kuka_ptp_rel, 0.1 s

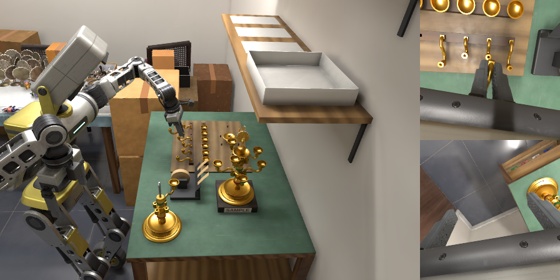R joints 156 73 -114 118 -54 115 -131, 280 -319 348, 0 0 -100, 0 100 0, 110. L joints 115 79 -113 126 -99 78 54, 396 325 149, 28 4 -96, 11 -99 -1, 9. Torso joints 428. Base. Camera 735 -818 966, -14 80 -58, 98 21 5

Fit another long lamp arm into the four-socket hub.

L: PTP_REL {A1 -0.50, A2 -4.24, A3 1.31, A4 0.66, A5 0.89, A6 0.20, A7 3.17}
L: GRIP(0.4)
